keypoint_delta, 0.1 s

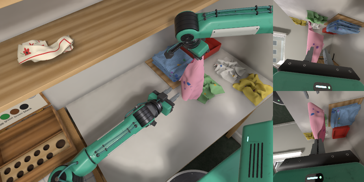R 211 557 558, 38 88 27, -57 0 82, 3. L 124 729 500, 68 25 69, -72 0 70, 35. Base. Camera 938, -5 81 58, 100 7 0

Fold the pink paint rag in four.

R500500500498500504503500496 L486499521520501488512501481 B500500500
